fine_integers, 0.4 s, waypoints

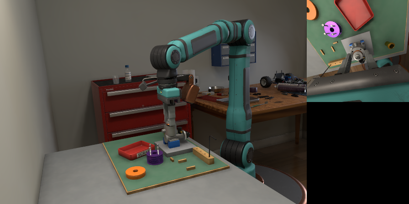R 500 237 117, 0 0 -100, -3 -100 0, 40. Camera 803 1072 372, -28 -94 -20, -95 30 -8
50037,23745,11671,31408,-423,32,4023

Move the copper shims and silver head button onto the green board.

50009,23782,11615,31412,-423,37,3094
